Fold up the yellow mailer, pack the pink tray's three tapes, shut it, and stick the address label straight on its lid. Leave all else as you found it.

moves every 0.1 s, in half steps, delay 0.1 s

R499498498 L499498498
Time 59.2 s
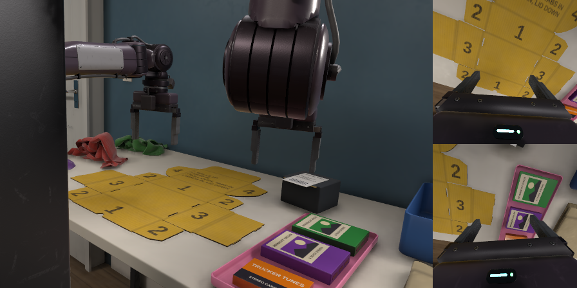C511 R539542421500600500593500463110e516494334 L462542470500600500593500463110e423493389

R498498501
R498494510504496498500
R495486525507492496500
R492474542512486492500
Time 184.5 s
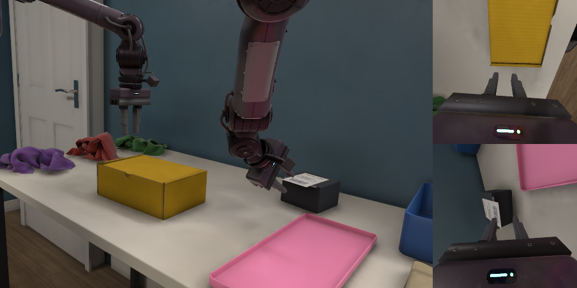C511 R552561455560558555457581460035e514465359 L441541491501600500438500421028e374444470

hold
hold
hold
hold
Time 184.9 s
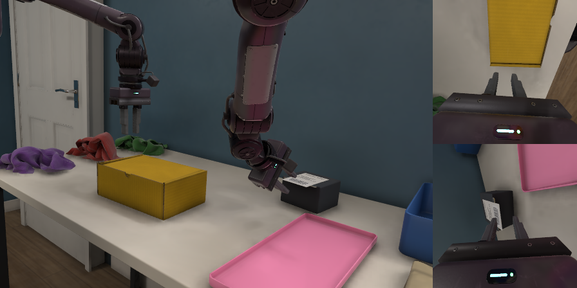C511 R552561455561558555457582461035e514466359 L441541490501600500438500421028e374444470

R501500502
R503500501
R502500499
hold
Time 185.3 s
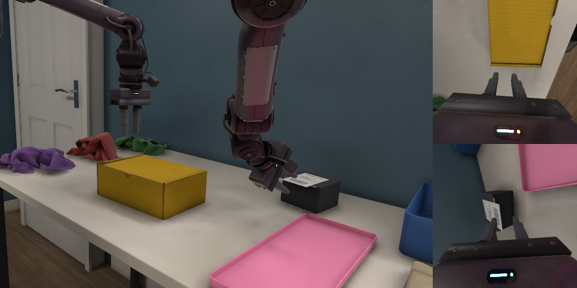C511 R552561456561558555457582461035e514466360 L441541490501600500438500421028e374444470

R498498496
hold
R501498502
R510500515500498500500
R514502524
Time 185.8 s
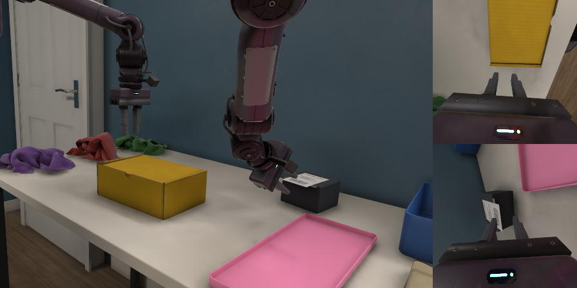C511 R553561456560558555457582461035e513467361 L441541490501600500438500421028e374444470

R516500523502498499500
R515498517
R516496514
R514496511500500500482
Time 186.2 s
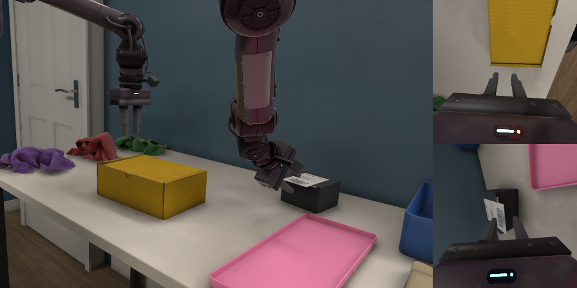C511 R557562462560557556458582461035e510469365 L441541491501600500438500421028e374444470

R507492505
R503488501500500500465
R503482501
R502482499
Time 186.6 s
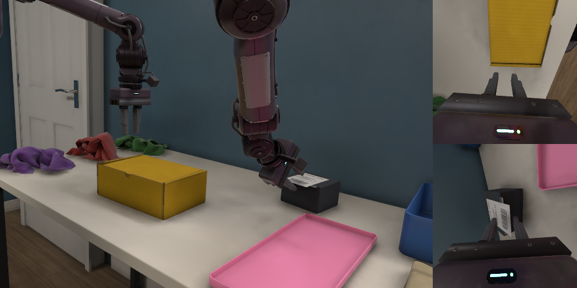C511 R559561463560557556458582461035e509469366 L441541490501600500438500421028e374444470

hold
hold
hold
hold
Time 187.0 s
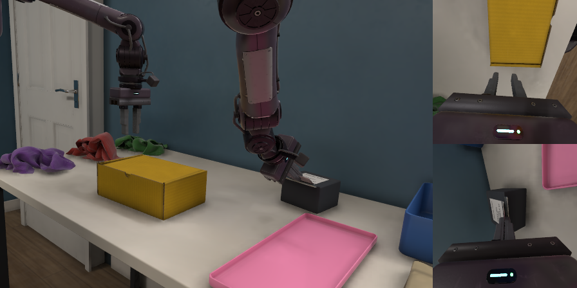C511 R559559464560557556458582461000e510468365 L441541490501600500438500421028e374444470

hold
R500486500
R503474501
R504460503
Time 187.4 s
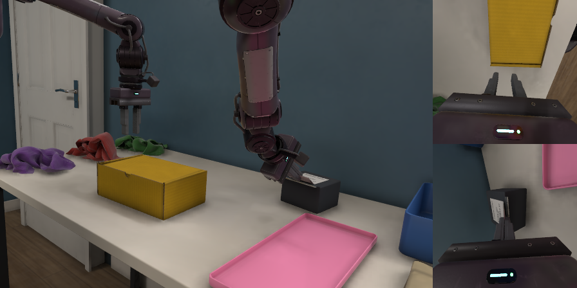C511 R559558464560558556458582461000e510467365 L441541491501600500438500421028e374444470

R504462504
R505464502
R503462501
R500462500
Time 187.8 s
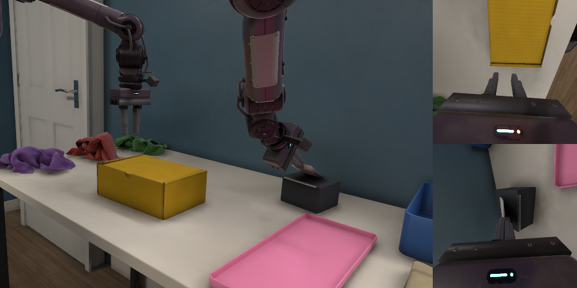C511 R561549465560557556458582461000e513461363 L441541491501600500438500421028e374444470

R496460497
R484442495
R469424495
R439442495500498500500
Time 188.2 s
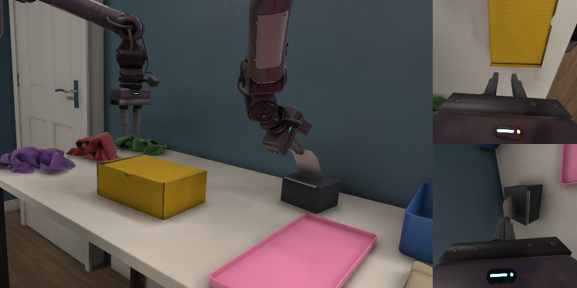C511 R558539465560557556458582461000e516456361 L441541490501600500438500421028e374444470

R410474494500494500500
R399494494499492498500
R399498494499494498500
R397500495500494500500
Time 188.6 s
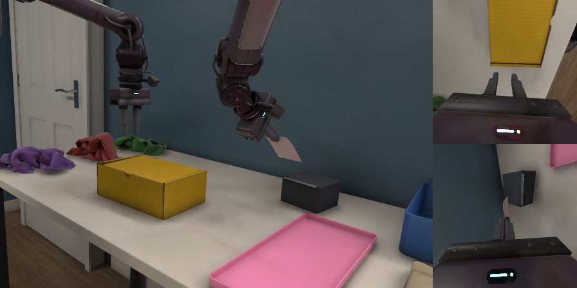C511 R537533463558557559460582459000e518451358 L441541490501600500438500421028e374444470

R396500494500492500500
R398500493500492500500
R396500494500494500500
R396500494500494500500
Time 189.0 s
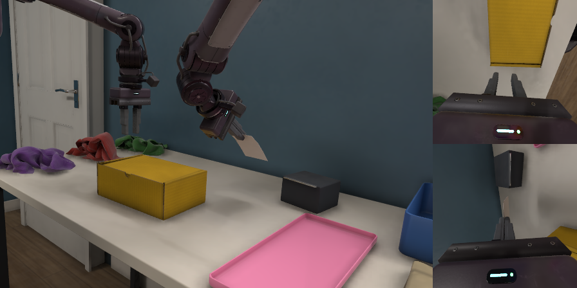C511 R514534462554557562463582457000e516453361 L441541490501600500438500421028e374444470

R398498493500494500500
R398500493500494500500
R398498493500492500500
R398498493500492500500
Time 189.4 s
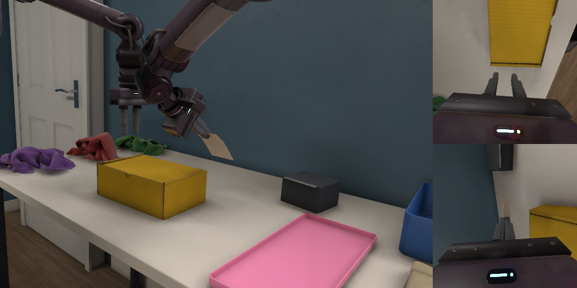C511 R494534461551557564465582455000e513457366 L441541491501600500438500421028e374444470

R398498493500494500500
R398500493500494500500
R398502493500494500500e457556526
R402508491500496500500e453560521
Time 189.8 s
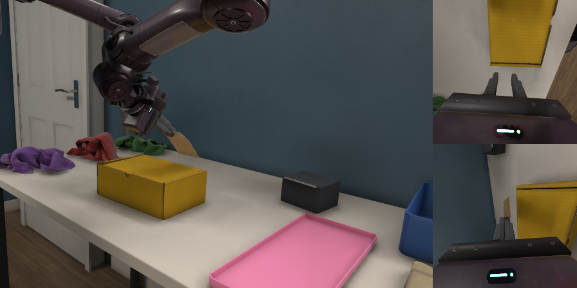C511 R472534460548557567467582453000e506467371 L440541491501600500438500421028e374444470

R413512492e450554520
R446508495
R482502495
hold
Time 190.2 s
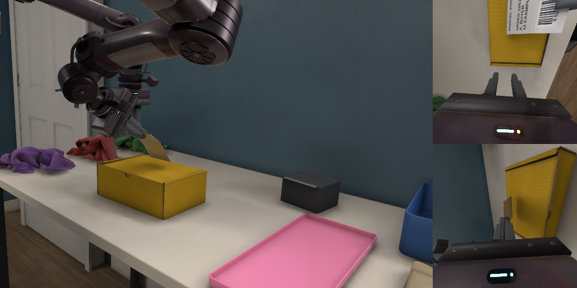C511 R457536460547557567468582453000e496479375 L440541491501600500438500421028e374444470

hold
hold
hold
R498496496
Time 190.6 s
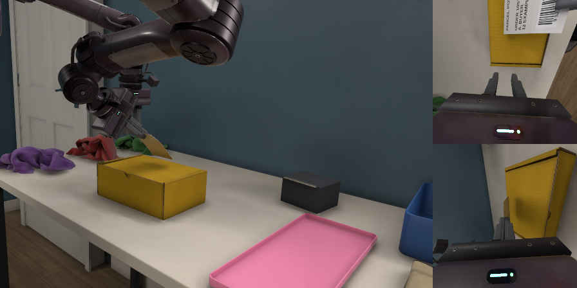C511 R457536459547557567468582453000e496479375 L441541491501600500438500421028e374444470

R500496496
hold
hold
hold
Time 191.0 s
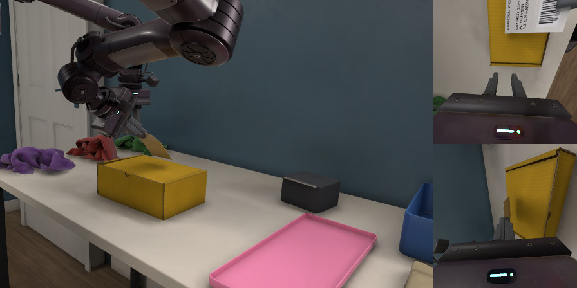C511 R457536459547557567468582453000e496479375 L440541491501600500438500421028e374444470

hold
R499508498
R497518499
R500520500501500502500
R502520499
